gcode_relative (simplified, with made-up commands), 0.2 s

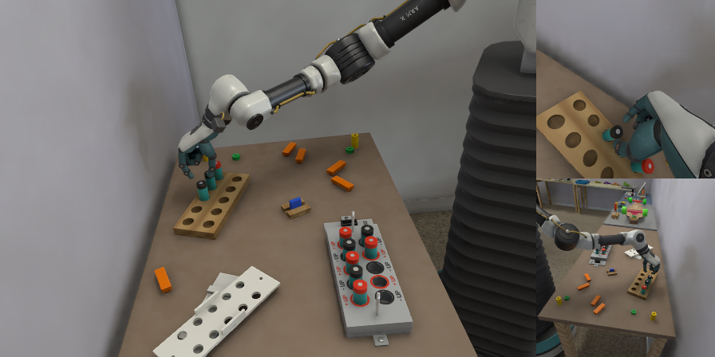R 409 -723 101, 1 1 -100, 46 -89 0, 20, tips 15 23 124, 15 71 125, 6 44 74, -10 40 66, -22 39 59. Base. Camera 1097 -84 667, -70 -45 -55, -48 87 -10

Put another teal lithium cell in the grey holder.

G91 G1 X-0.4 Y-3.9 Z-2.3 A-0.1 B0.3 C-0.5 S19.4
